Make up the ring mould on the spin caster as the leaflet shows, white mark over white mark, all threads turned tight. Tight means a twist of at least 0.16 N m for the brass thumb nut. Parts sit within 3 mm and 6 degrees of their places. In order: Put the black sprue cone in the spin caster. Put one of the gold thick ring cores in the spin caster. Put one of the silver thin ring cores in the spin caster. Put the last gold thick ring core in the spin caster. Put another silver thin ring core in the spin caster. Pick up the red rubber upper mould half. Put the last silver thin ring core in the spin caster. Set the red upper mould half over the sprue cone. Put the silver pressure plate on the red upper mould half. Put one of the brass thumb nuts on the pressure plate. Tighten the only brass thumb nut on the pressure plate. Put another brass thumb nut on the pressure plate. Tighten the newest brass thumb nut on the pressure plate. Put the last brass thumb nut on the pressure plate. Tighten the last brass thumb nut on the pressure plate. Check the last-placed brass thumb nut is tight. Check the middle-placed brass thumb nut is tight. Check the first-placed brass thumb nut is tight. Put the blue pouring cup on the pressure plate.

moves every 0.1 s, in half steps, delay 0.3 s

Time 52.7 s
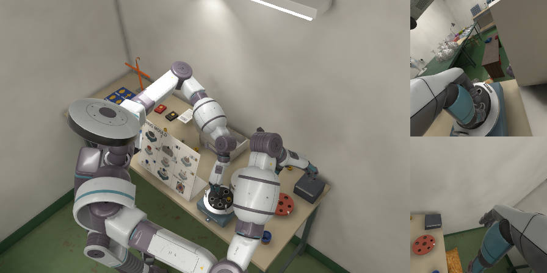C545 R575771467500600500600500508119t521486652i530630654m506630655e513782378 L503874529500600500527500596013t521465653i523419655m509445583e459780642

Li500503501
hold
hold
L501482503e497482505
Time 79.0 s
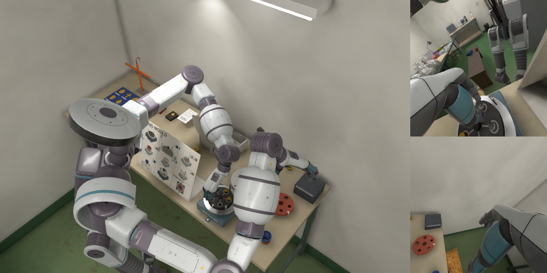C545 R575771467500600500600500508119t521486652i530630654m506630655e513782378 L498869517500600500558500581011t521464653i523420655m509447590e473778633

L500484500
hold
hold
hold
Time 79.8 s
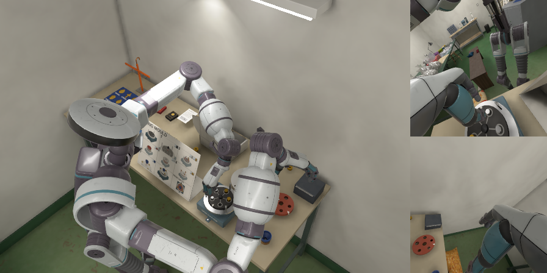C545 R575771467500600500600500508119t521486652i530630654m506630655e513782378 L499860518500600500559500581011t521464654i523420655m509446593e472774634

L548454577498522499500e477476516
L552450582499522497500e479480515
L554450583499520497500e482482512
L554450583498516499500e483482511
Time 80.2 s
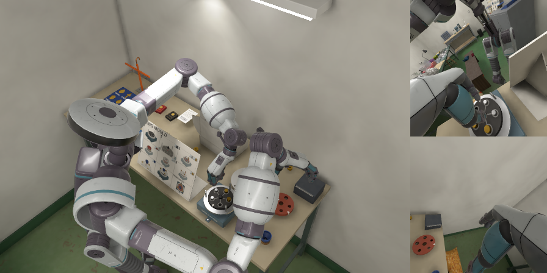C545 R575771467500600500600500508119t521486652i530630654m506630655e513782378 L508851532503600497570500572015t521467654i523417655m509446593e466770638

L555448584500514500500e488480507
L553448584501512498500e490480505
L552452582503506499500e493482503
L555448581e497480501
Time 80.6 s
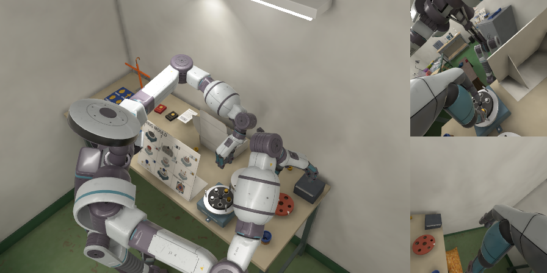C545 R575771467500600500600500508119t521486652i530630654m506630655e513782378 L519840549504600494578501562015t521467654i523417655m509446593e462767641

L555448584505498503500e501480498
L554450583505494503500e505484496
L554452578508490503500e506482494
L550456573508488503500e510482492
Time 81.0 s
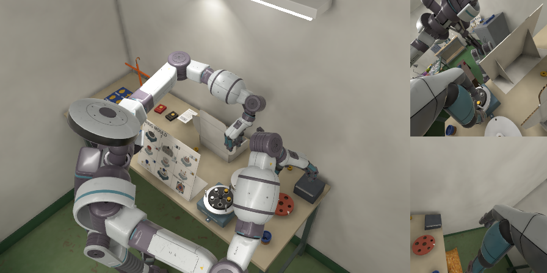C545 R575772467500600500600500508119t521486652i530630654m506630655e513782378 L531829567503600495580501561015t521467654i523417655m509446593e460763641

L542462563507488504500e514484490
L536468552505490503500
L525476538504492501500
L517486525504494501500
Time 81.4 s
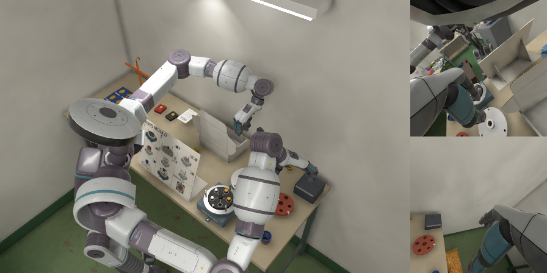C545 R575771467500600500600500508119t521486652i530630654m506630655e513782378 L542818584500600498574501567015t521467654i523417655m509446593e462760640

L510492514
hold
hold
hold
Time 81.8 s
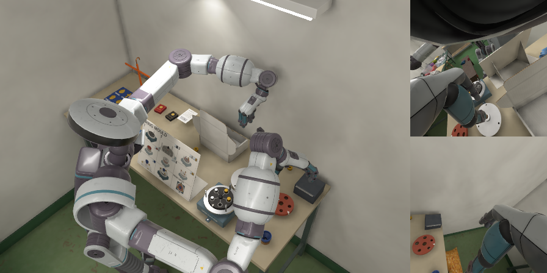C545 R575771467500600500600500508119t521486652i530630654m506630655e513782378 L545815589500600500572500570015t521467654i523417655m509446593e463759639

hold
Rt500496499i500506498m500502499
Rt500486493i500515492m500511494
Rt500478487i500522486m500515490
Rt500477483i500524480m500524482
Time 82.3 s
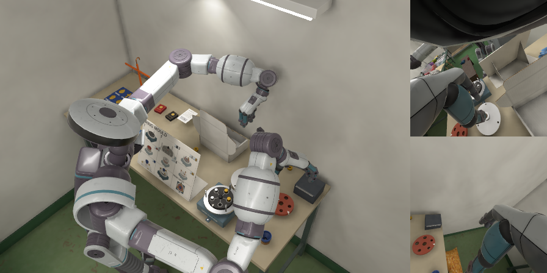C545 R575771467500600500600500508119t521485652i530631653m506631654e513782378 L545816589500600500572500570015t521467654i523417655m509446593e463759639

Rt504483485i500517484m500516486
Rt501491491i500509490m500511490
Rt498497496i500503496m500506494
Rt498499498
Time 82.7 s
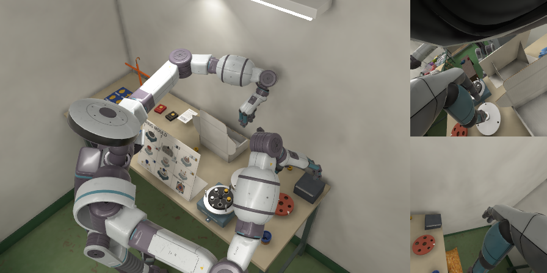C545 R575771467500600500600500508119t522459634i530657634m506654637e513782378 L545816589500600500572500570015t521467654i523417655m509446593e463759639

R499502502t499502501i500497503m500498502
R502508508500494500500t500506504i500493507m500493507e497490491
R504522517500486500500t500508508i500490509m500490509e492486483
R506544528500476500500t500510509i500489509m500489509e491508485
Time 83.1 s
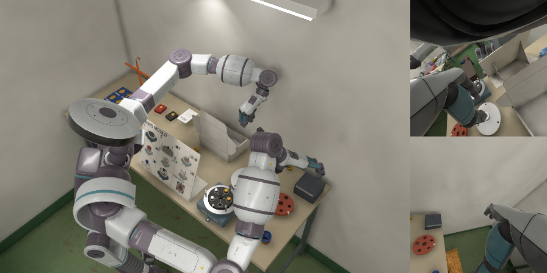C545 R575771467500600500600500508119t521456630i530659631m506659632e513782378 L545815589500600500572500570015t521467654i523417655m509446593e463759639

R508568536500470500500t500511509i500489509m500489509
R509588542502466501500t500510507i500495504m500496504
R509594544503464499500i500495504m500496504
R509596544503464499500t500504502i500496502m500497502
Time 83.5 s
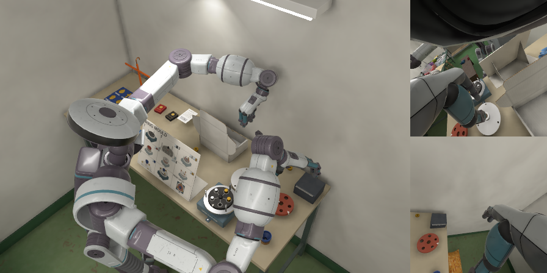C545 R576780473500600499597501523119t521468641i530646643m506646644e512784376 L545815589500600500572500570015t521467654i523417655m509446593e463759639

R507598545503462499500t500499500i500494503m500496501e491570513
R507598545501462498500t500492495i500499501m500498501
R508600546500464500500t500495497
R509598544502464501500t500502500
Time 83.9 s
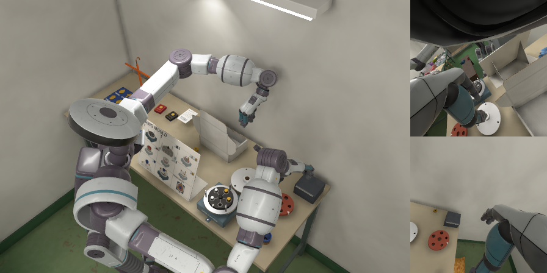C545 R578801482500600499587501549119t521475646i530640647m506641648e510797378 L545815589500600500572500570015t521467654i523417655m509446593e463759639

R509600544503464499500
R509600544501464498500t500505503i500499500 L500500500
R508600543501464498500t500510504i500492503m500496501
R507598545502464501500t500501501i500500499m500500499
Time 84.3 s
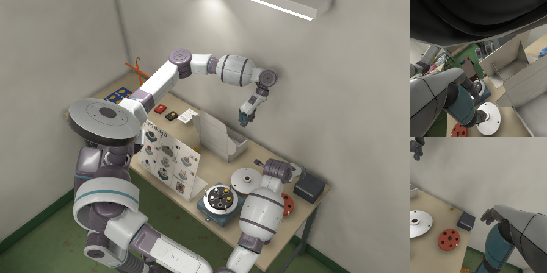C545 R580822492500600500570501571119t521474644i530641647m506641649e509809382 L545816589500600500572500570015t521467654i523417655m509446593e463759639

R509600544500464500500i500502499m500501500e500536536
R509598544501464498500e503532540
R509598544501464498500m500501500
R508600543500464500500
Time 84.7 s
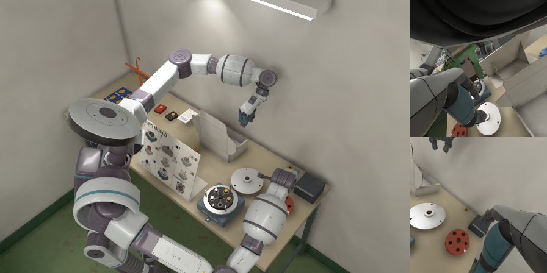C545 R582844502500600499548501588119t521477646i530639648m506640648e509818389 L545815589500600500572500570015t521467654i523417655m509446593e463759639

R508596543500464500500
R509594542500466500500
R508588539501470498500
R506574530501476498500
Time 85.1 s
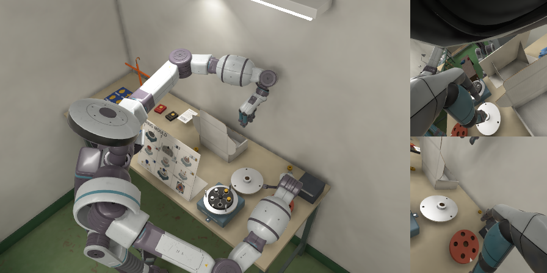C545 R583865511500600500522501597119t521476646i530640647m506641648e510825401 L545815589500600500572500570015t521467654i523417655m509446593e463759639

R504560524501482498500
R503546514500488500500
R501532506
R502516501
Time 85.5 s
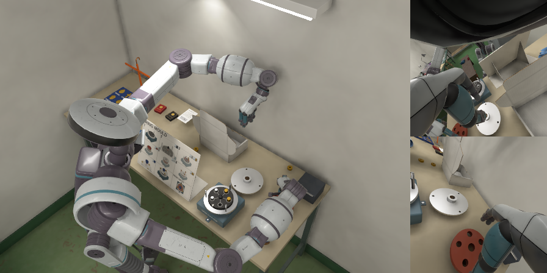C545 R585883519500600500502500600119t521476646i530640647m506641648e510830413 L545815589500600500572500570015t521467654i523417655m509446593e463759639

hold
hold
hold
R499512497
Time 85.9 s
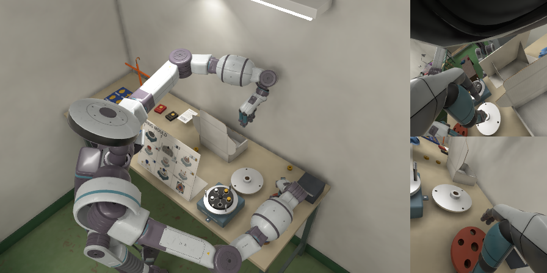C545 R585886519500600500501500600119t521476646i530640647m506641648e509832415 L545815589500600500572500570015t521467654i523417655m509446593e463759639

R499524494499500497500e496504495
R499532494e495506497
R501532496e496508502
R498530499
R499522502
